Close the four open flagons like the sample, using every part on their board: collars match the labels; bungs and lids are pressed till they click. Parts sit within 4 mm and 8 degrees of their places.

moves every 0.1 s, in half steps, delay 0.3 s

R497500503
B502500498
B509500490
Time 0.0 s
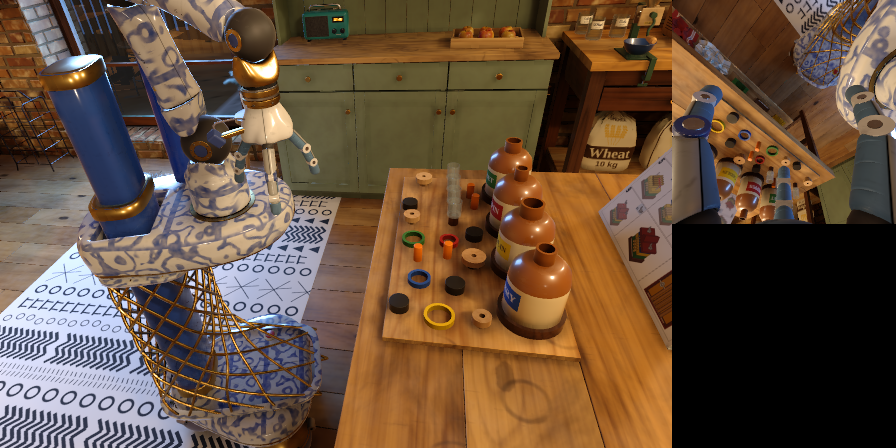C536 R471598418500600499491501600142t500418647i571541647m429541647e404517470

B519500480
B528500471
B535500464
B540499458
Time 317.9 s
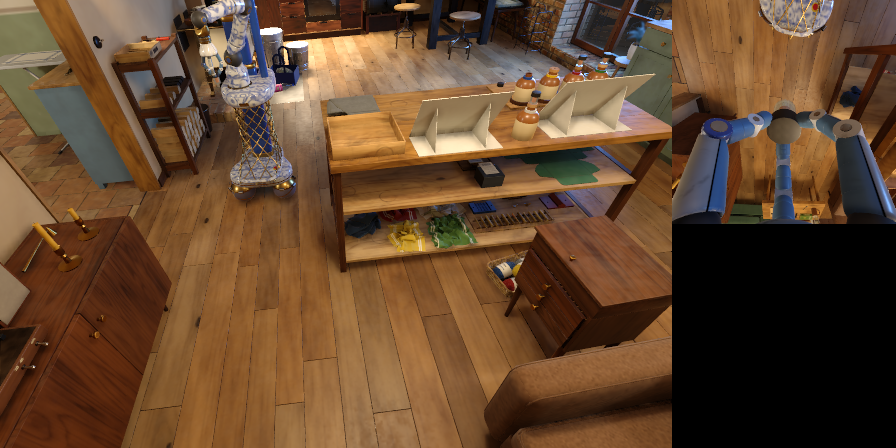C542 R327653726500600500595500469033t500476646i520512645m477512646e367591795

B544503499
B543503499
B539503499
B534502500
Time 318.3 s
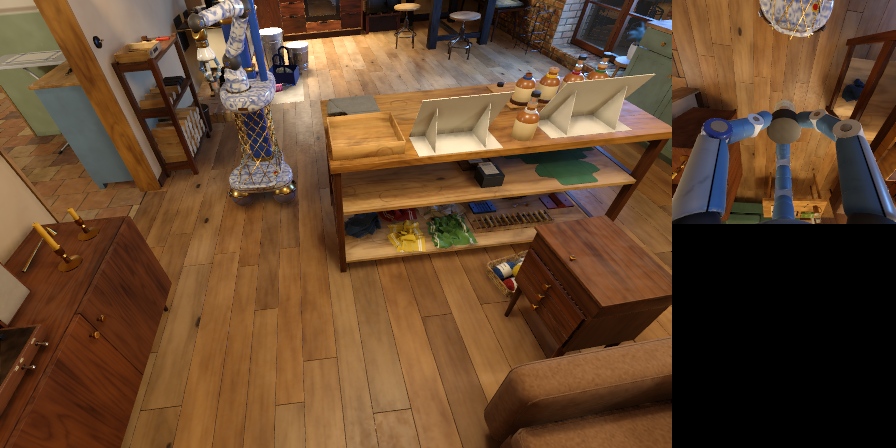C542 R328653708500600500595500469033t500476646i520512645m477512646e368591777

B528502500
B521501500
B513501499
hold
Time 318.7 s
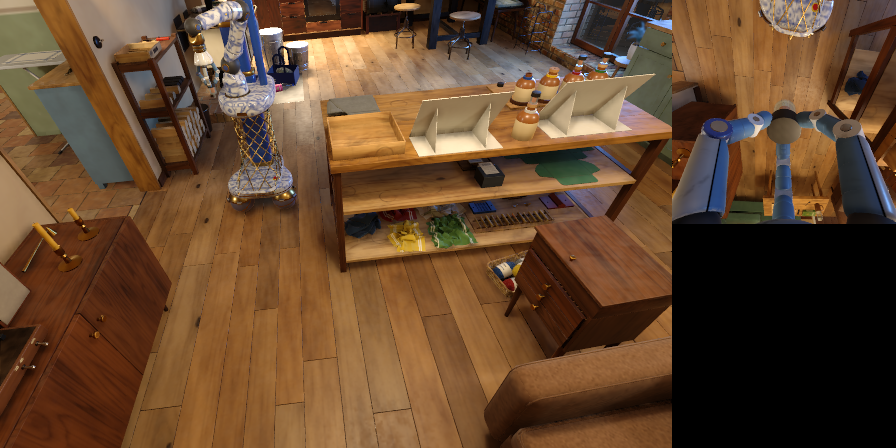C542 R330653693500600500595500469033t500476646i520512645m477512646e370591762

B502500500
hold
B502500500
B504501500
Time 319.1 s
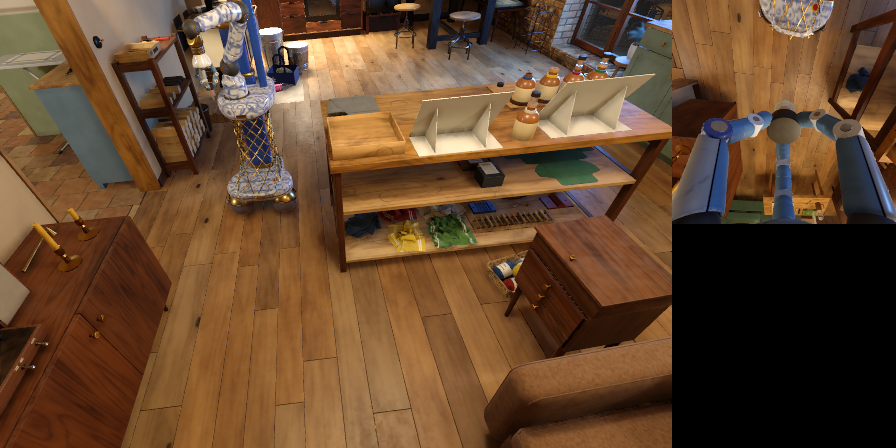C542 R330653688500600500595500468033t500476646i520512645m477512646e370591759

B505501500
B505500500
B506500500
B507501500
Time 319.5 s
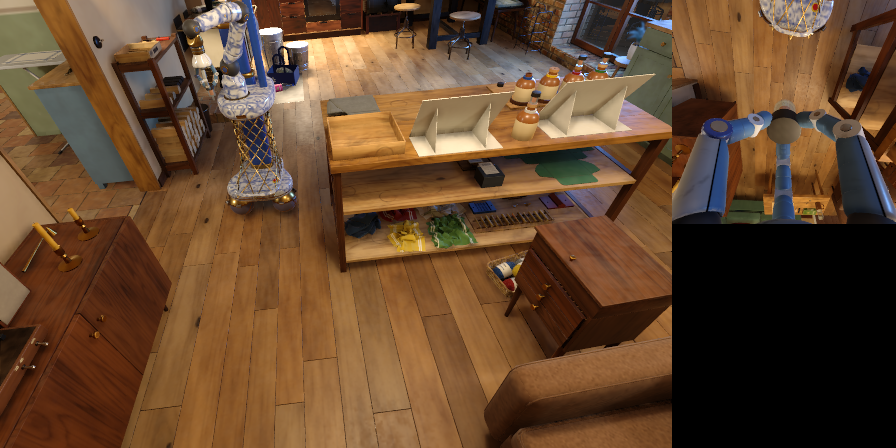C542 R330653686500600500595500469033t500476646i520512645m477512646e370591757

B508501500
Ri481489490m520489491 B509500500
B510500499
B510501499
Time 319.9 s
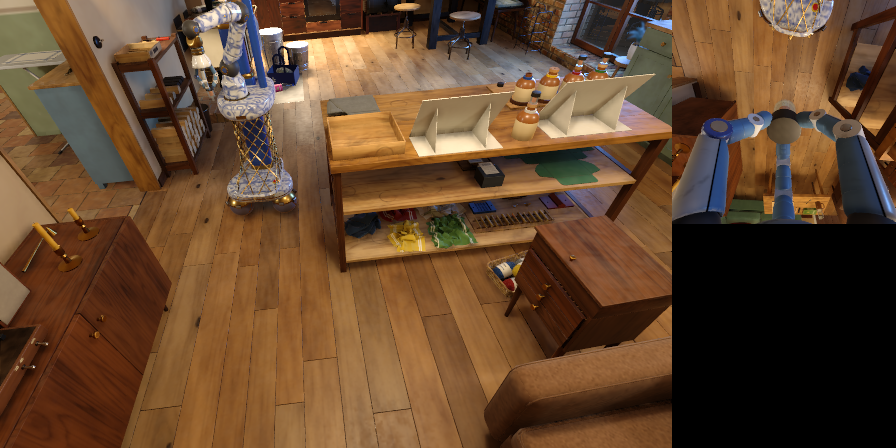C542 R331653684500600500595500469033t500476646i520512645m477512646e371591755

B510501500
B511501500
B511501500
B511501500
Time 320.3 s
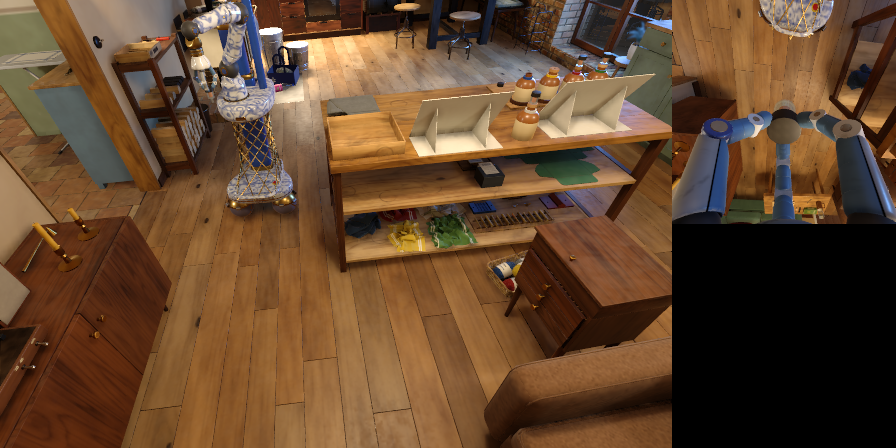C542 R331653680500600500595500468033t500476646i520513645m477512646e371591750

B511500500
B511500500
B511501500
B510501500
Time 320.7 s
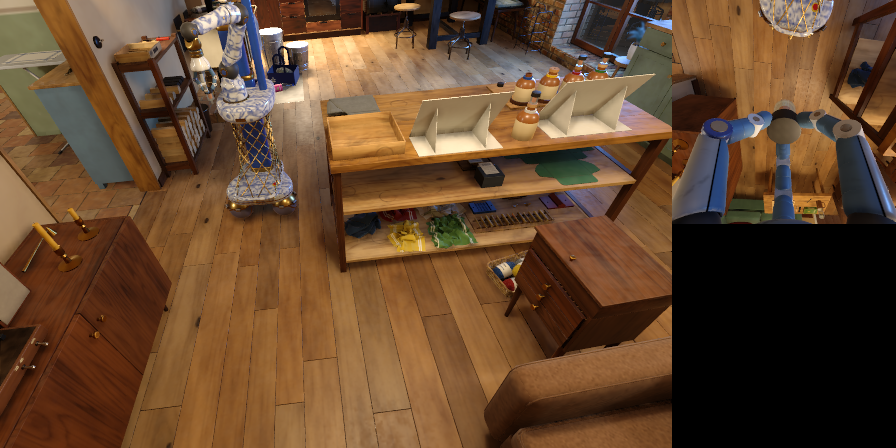C542 R331653675500600500595500468033t500476646i520513645m477512646e371591746

B510501499
B510501499
B509501500
B508500500
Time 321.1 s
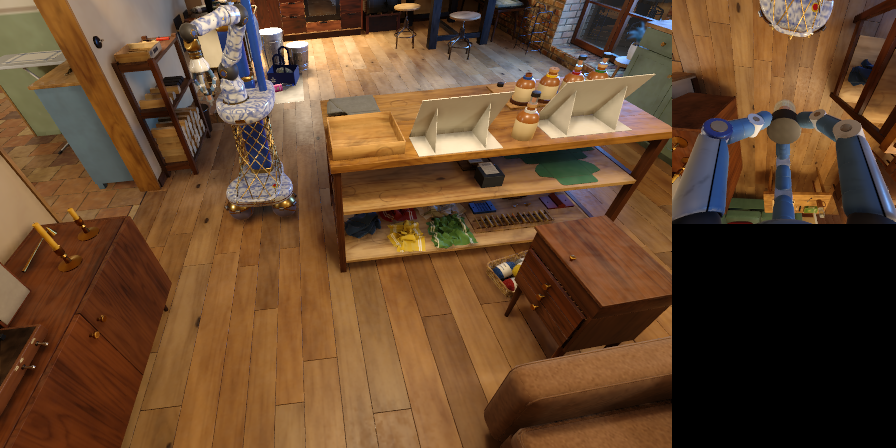C542 R332653671500600500595500468033t500476646i520513645m477512646e372591741

B507500500
B506500500
B506501500
B505501500
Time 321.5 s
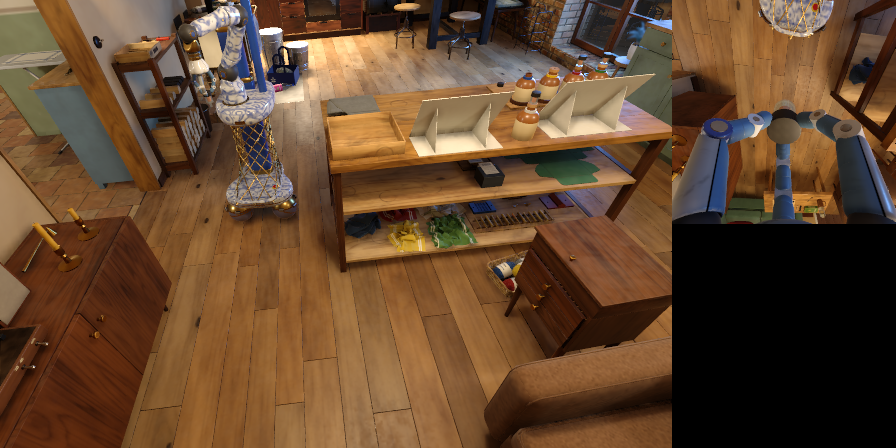C542 R332653667500600500595500468033t500476646i520513645m477512646e372591738

B504500500
hold
hold
hold
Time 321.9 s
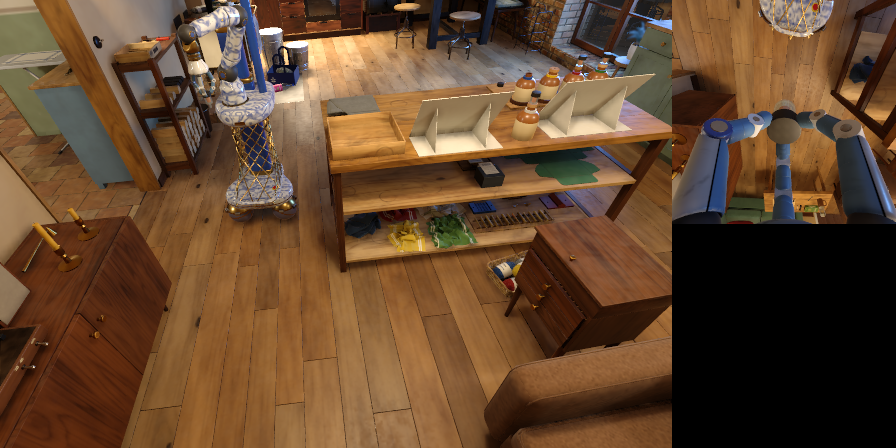C542 R332653665500600500595500468033t500476646i520513645m477512646e372591736

B501500500
hold
hold
B501500500
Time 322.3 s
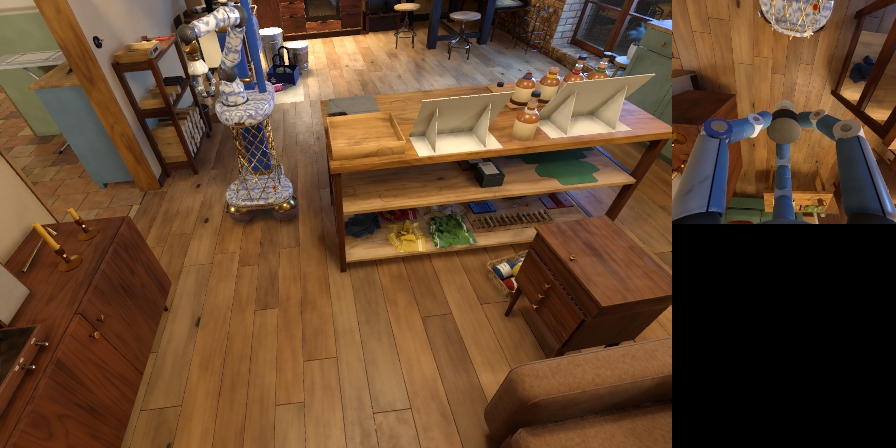C542 R332653665500600500595500468033t500476646i520513645m477512646e372591735

B502500500
B503501500
hold
B503500500
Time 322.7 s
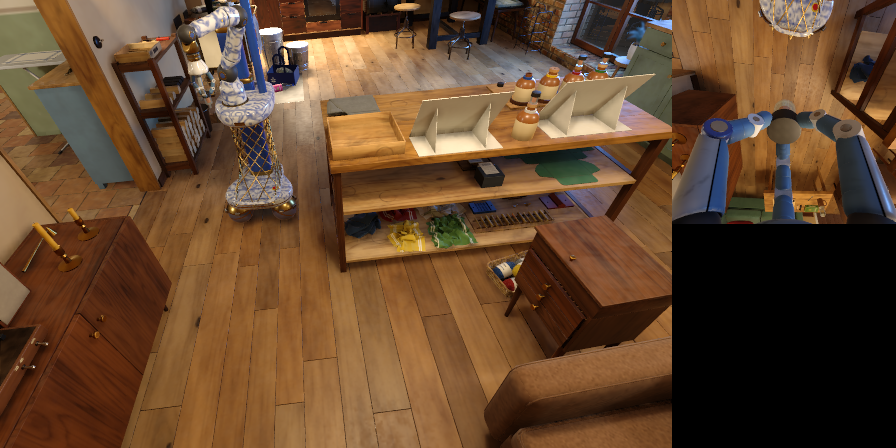C542 R332653664500600500595500468033t500476646i520513645m477512646e372591735

B503500500
B504500500
B504500500
B504500500
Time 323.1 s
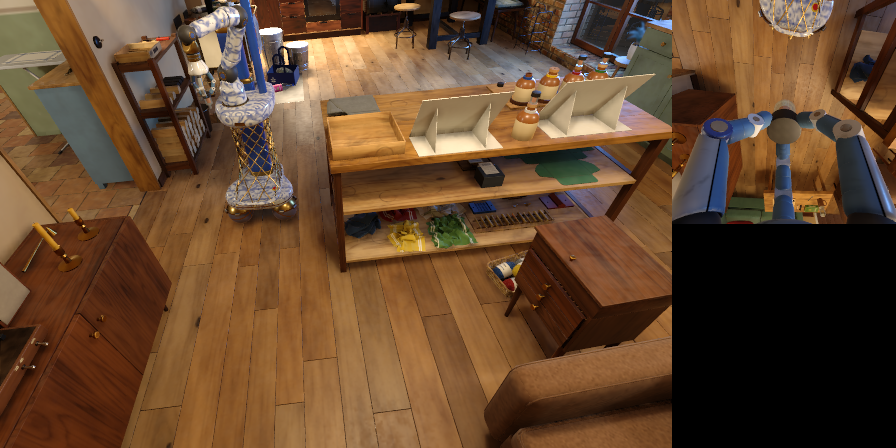C542 R332653663500600500595500468033t500476646i520513645m477512646e373591734

B504500499
B504501500
B505501500
B505500500
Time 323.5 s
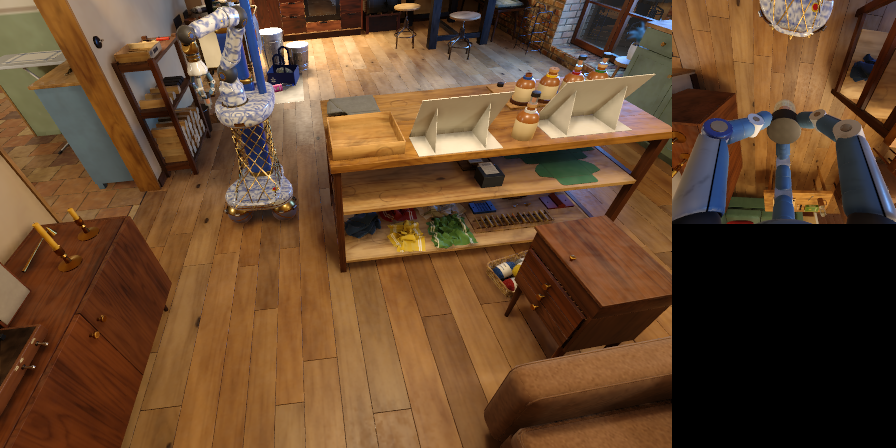C542 R332653661500600500595500468033t500476646i520513645m477512646e373591732

B505500500
B505500500
B506501500
B506501500
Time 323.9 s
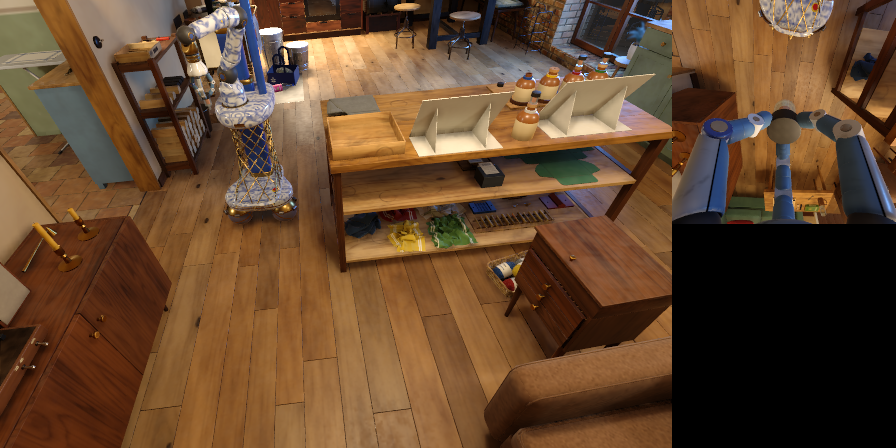C542 R332653659500600500595500468033t500476646i520513645m477512646e373591730

B505500500
B505500500
B506500500
B506501499
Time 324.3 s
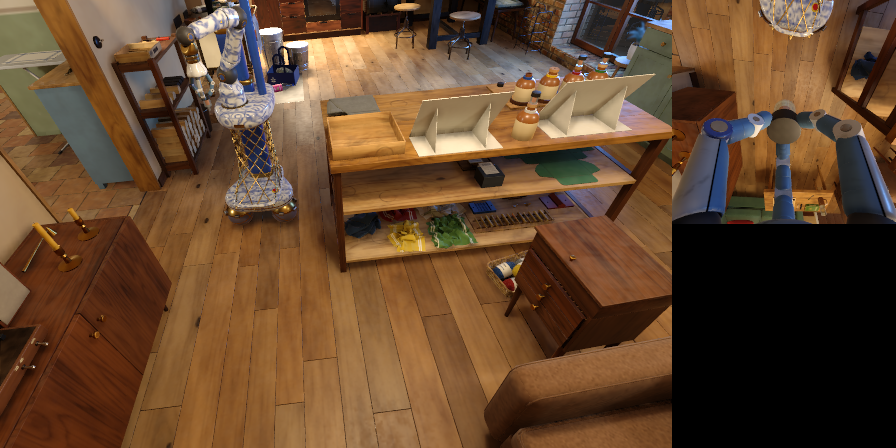C542 R333653657500600500595500468033t500476646i520513645m477512646e373591727

B506500500
B505500500
B505500500
B505501500
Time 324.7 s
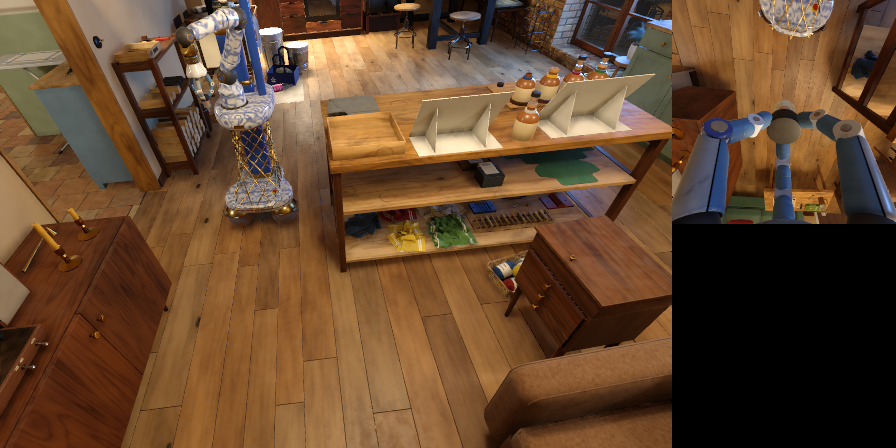C542 R333653655500600500595500468033t500476646i520513645m477512646e373591725

B506501500
B505500500
Ri482488490m521490491 B505500500
B505500500
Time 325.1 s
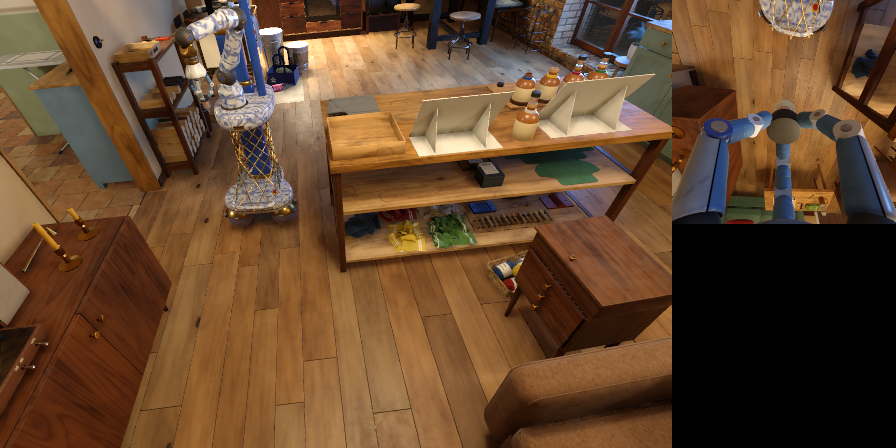C542 R333653652500600500595500468033t500476646i520513645m477512646e374591723

B505501500
B504500500
B503500499
B503500500
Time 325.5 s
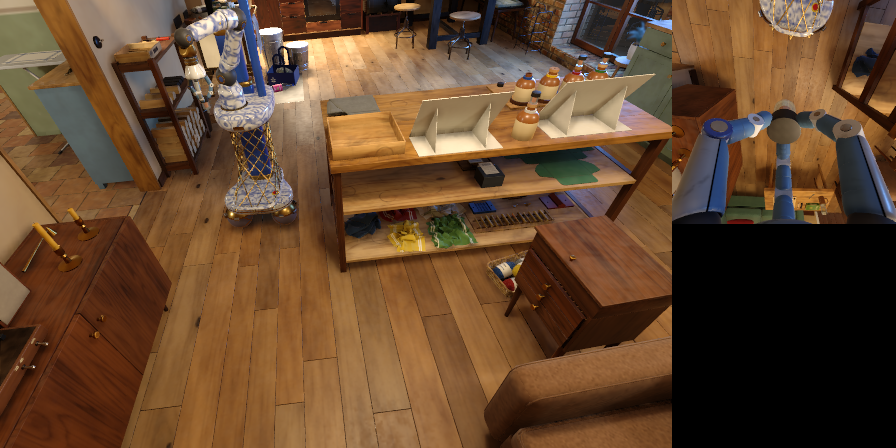C542 R333653650500600500595500468033t500476646i520512645m477512647e374591721

B504501500
B504500500
hold
B502500500
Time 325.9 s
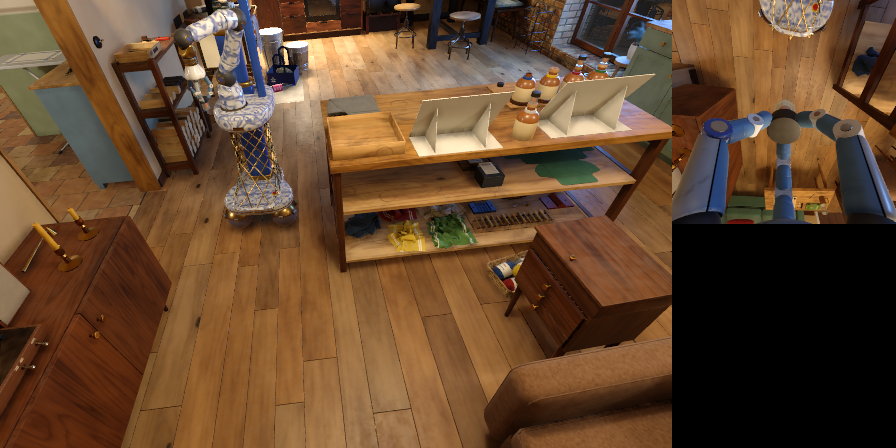C542 R333653649500600500595500468033t500476646i520512645m477512647e374591719

hold
B502500500
hold
hold
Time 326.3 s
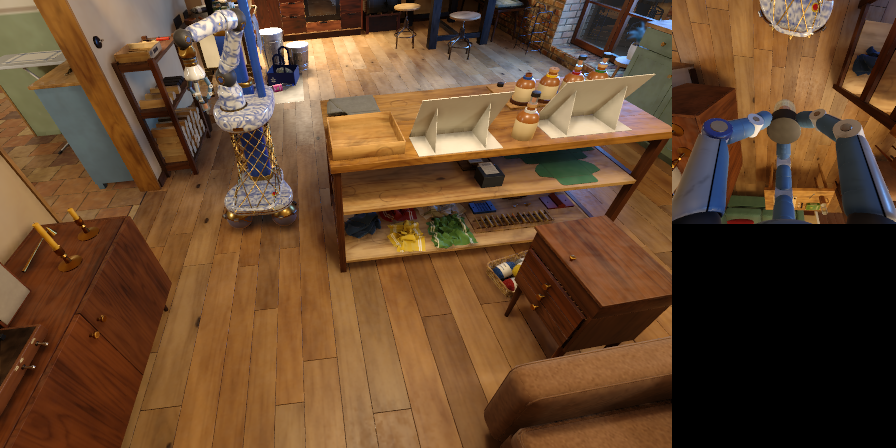C542 R333653648500600500595500468033t500476646i520512645m477512647e374591718

B501501500
hold
B506500500
B513500500
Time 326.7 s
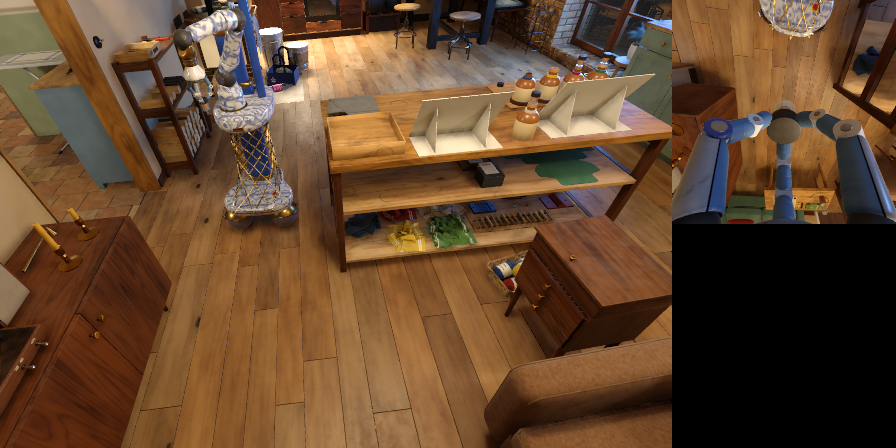C542 R333653647500600500595500468033t500476646i520512645m477512647e374591718

B522501499
B528502499
Ri481489490m520489490 B534503499
B539503499
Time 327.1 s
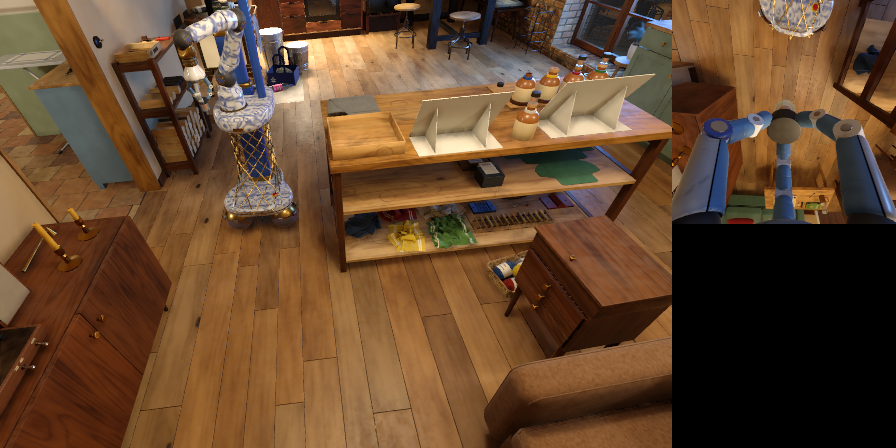C542 R334653642500600499595500468033t500476646i520512645m477512647e374591713

B542503499
B544503500
B544503500
B542503499
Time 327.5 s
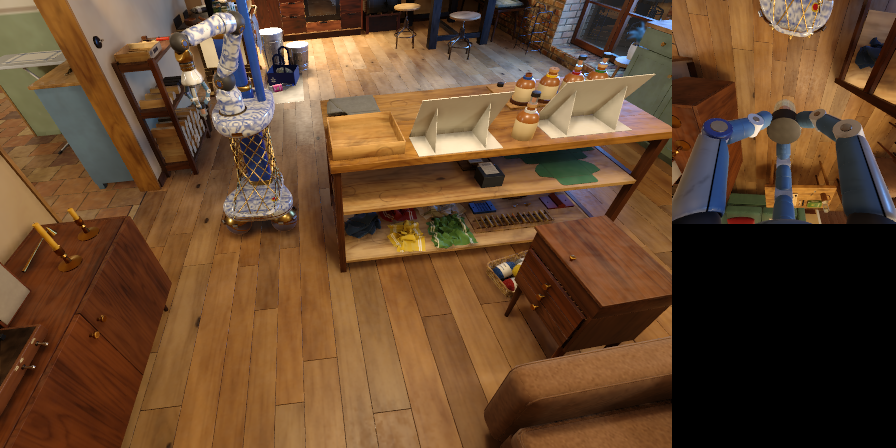C542 R335653629500600500595500468033t500476646i520513645m477512647e376591697

B539503499
B535502499
B529502499
B522501500
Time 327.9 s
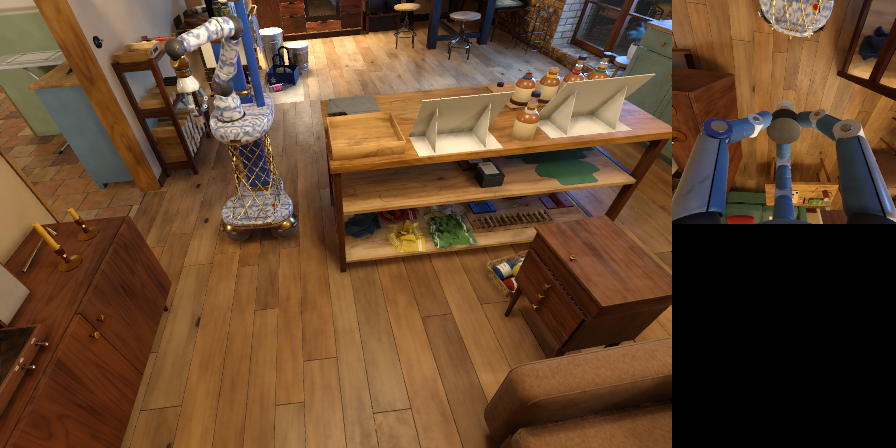C542 R336653609500600500595500467033t500476646i520513645m477512647e377591679

B514501500
hold
B502500500
B501500500
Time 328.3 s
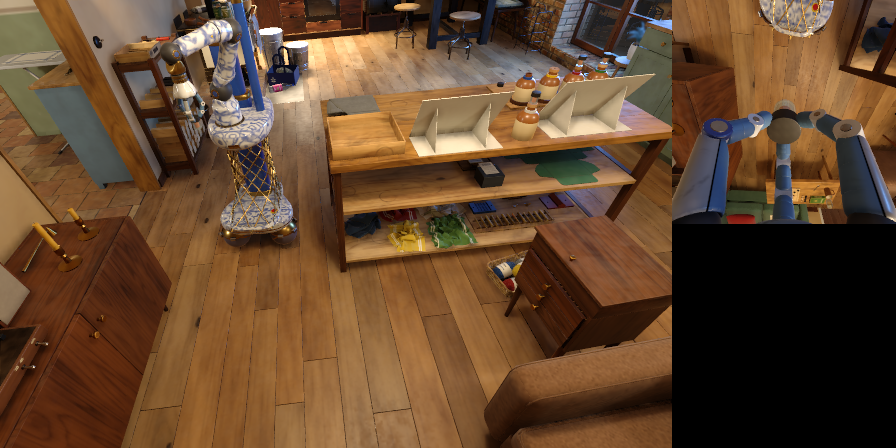C542 R337653599500600500595500467033t500476646i520513645m477512647e378591669

B502500500
B503500500
B505500500
B506501500
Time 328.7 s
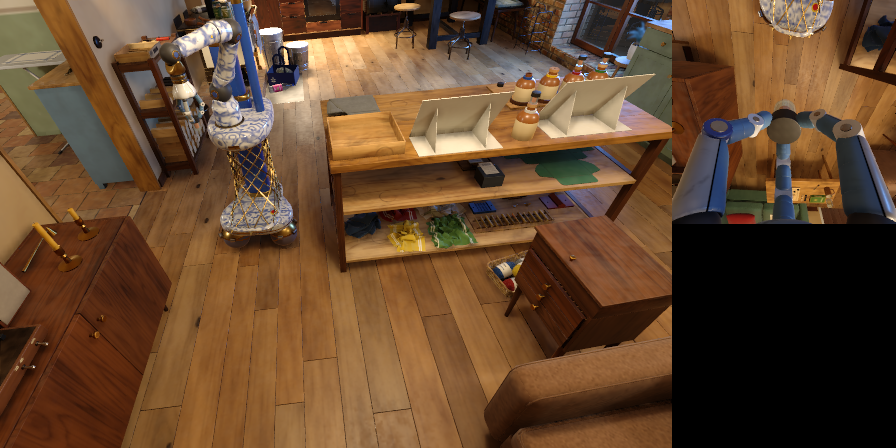C542 R337653598500600500595500467033t500476646i520513645m477512647e378591668

B506501500
B507501500
B508500500
B509500499
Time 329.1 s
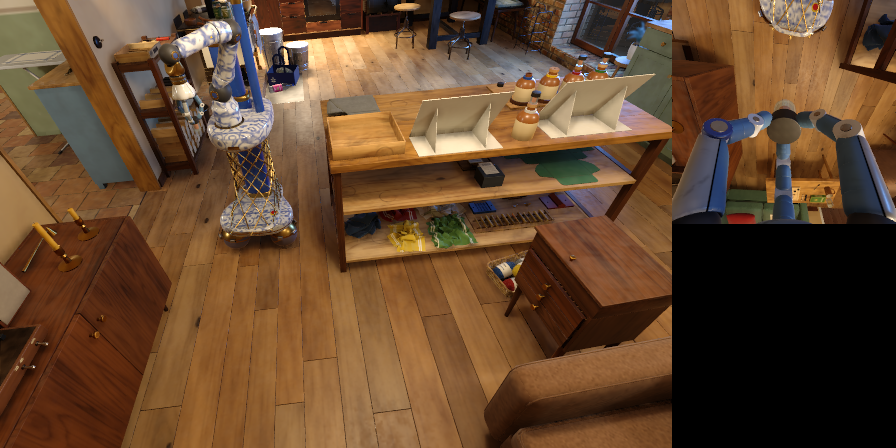C542 R337653596500600500595500467033t500476646i520513645m477512647e378591666

B509501499
B510501500
B510501500
B511500500
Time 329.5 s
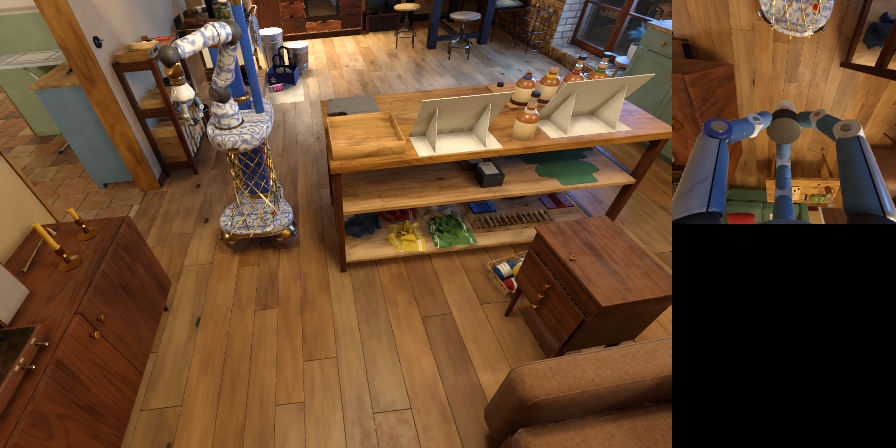C542 R337653593500600500594500467033t500476646i520513645m477512647e379591662

B511501500
B511501500
B511501500
B511500500
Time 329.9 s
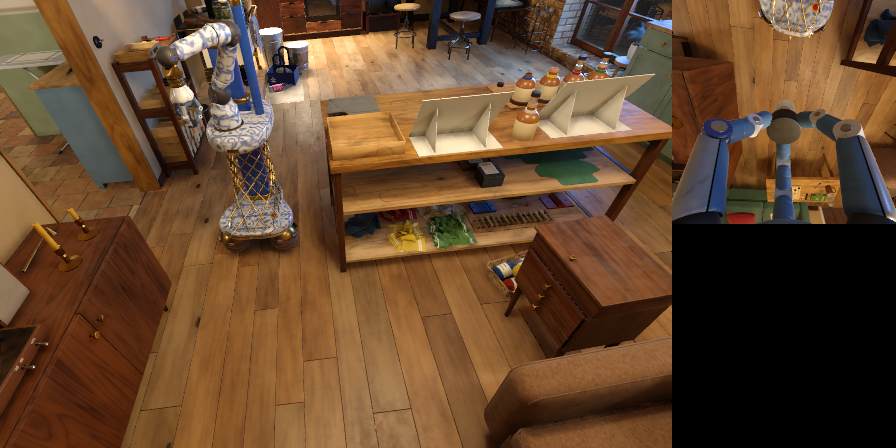C542 R338653588500600500594500467033t500476646i520513645m477512647e379591658

B511501499
B510501499
B510501500
B510500500
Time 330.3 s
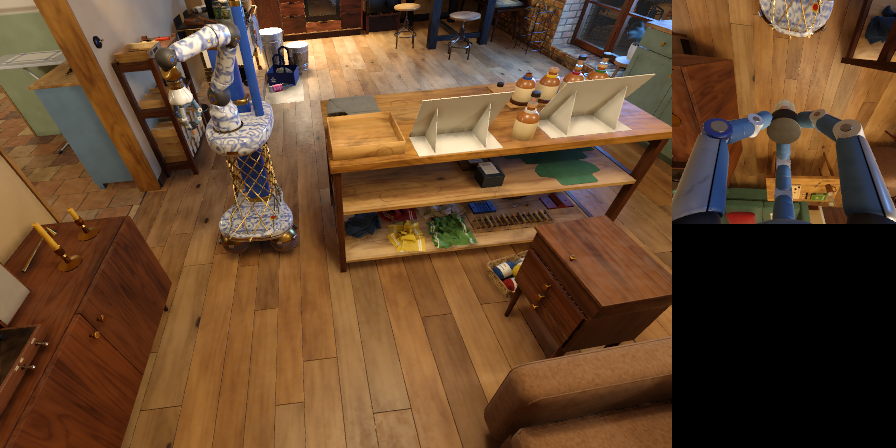C542 R338653584500600500594500467033t500476646i520513645m477512647e379591653

B509500500
B508501500
B507501500
B507500500
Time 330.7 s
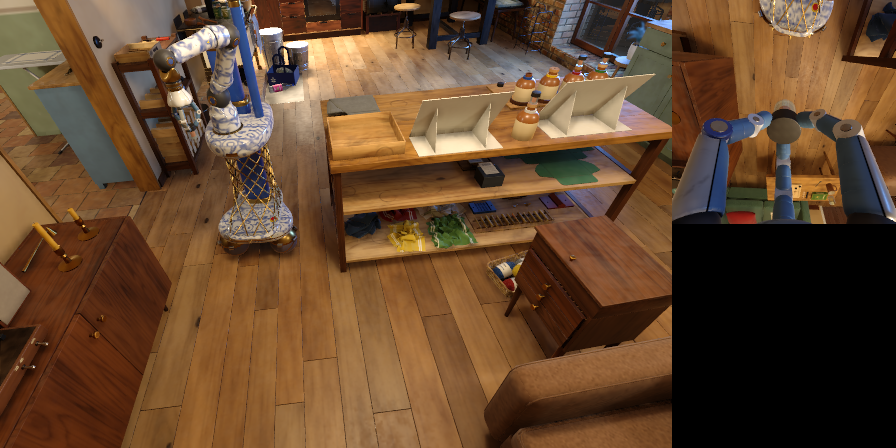C542 R338653579500600500594500467033t500476646i520513645m477512647e380591649

B506500500
B505500500
B503501500
B502500500
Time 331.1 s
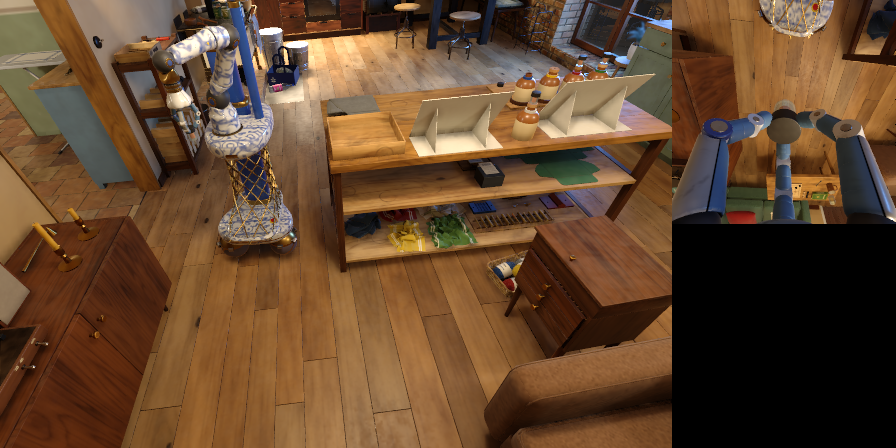C542 R339653576500600500594500467033t500476646i520513645m477512647e380591646

B502500500
hold
hold
hold
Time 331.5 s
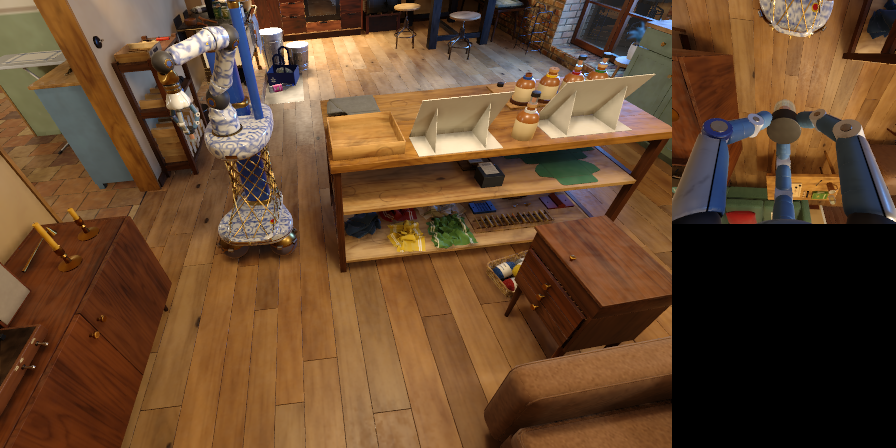C542 R339653575500600500594500467033t500476646i520513645m477512647e380591645

B501500500
hold
B502500500
hold
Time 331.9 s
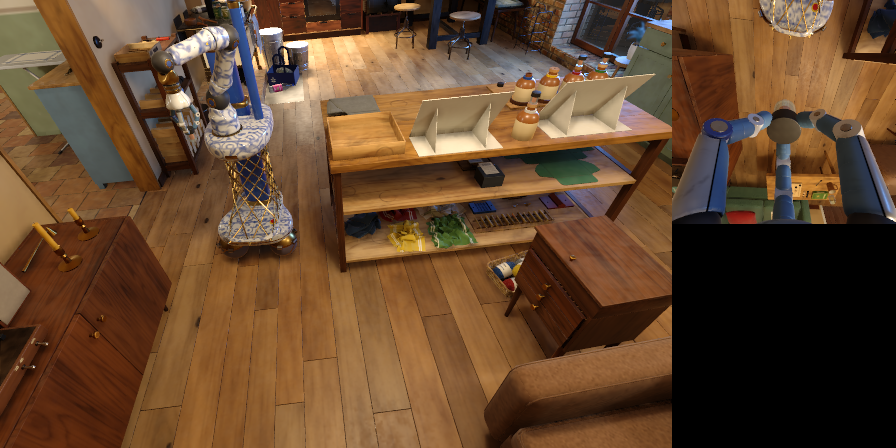C542 R339653575500600500594500467033t500476646i520513645m477512647e380591645

B502500500
B503501500
B504501500
B504500499
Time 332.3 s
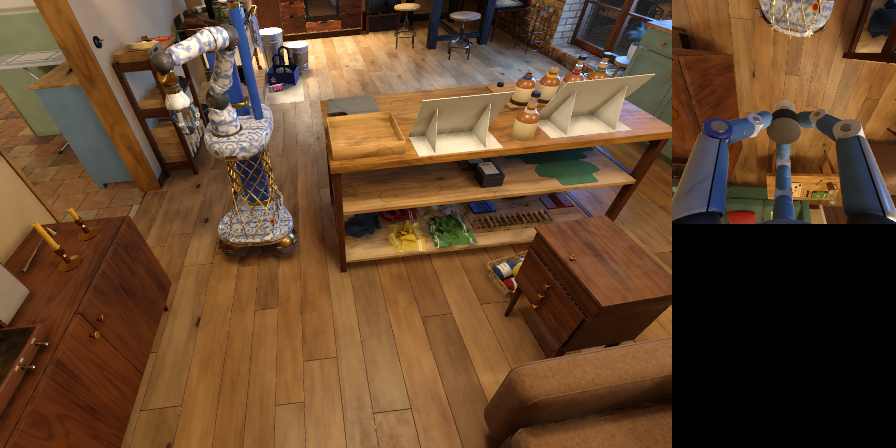C542 R339653574500600500594500467033t500476646i520513645m477512647e380591644

B503500499
B504500500
B504500500
B505500500
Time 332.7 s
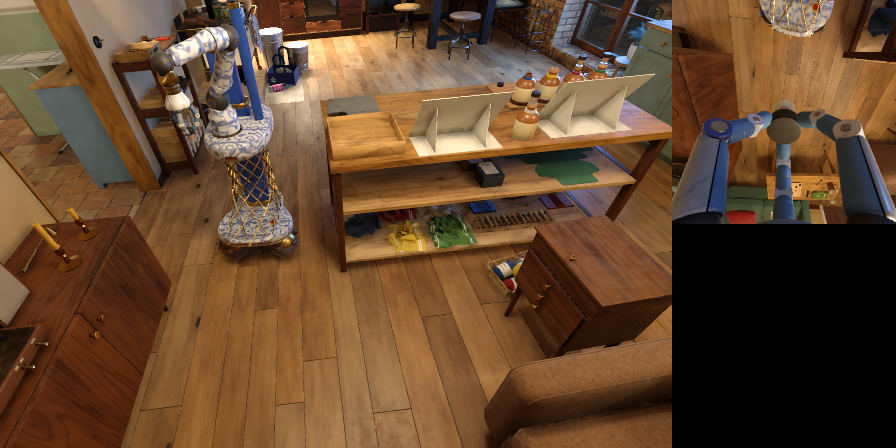C542 R339653573500600500594500467033t500476646i520513645m477512647e380591643

B505501500
B505501500
B505500500
B505500500
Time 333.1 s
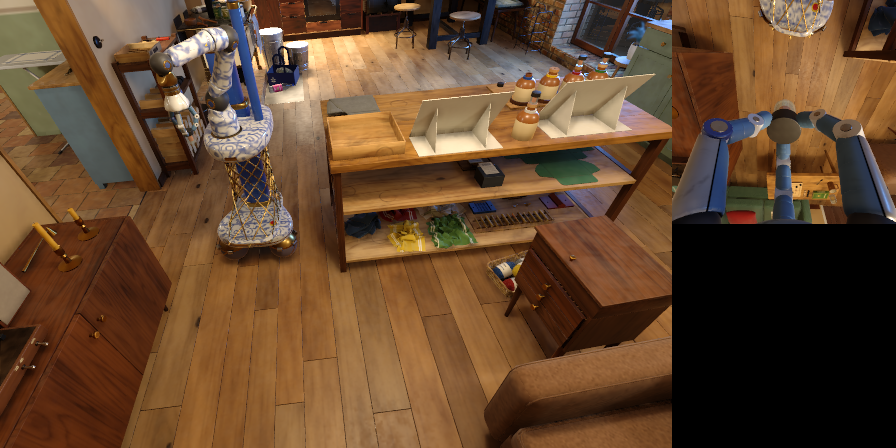C542 R339653571500600500594500467033t500476646i520513645m477512647e380591641

B505500500
B505501500
B506501500
B506500500
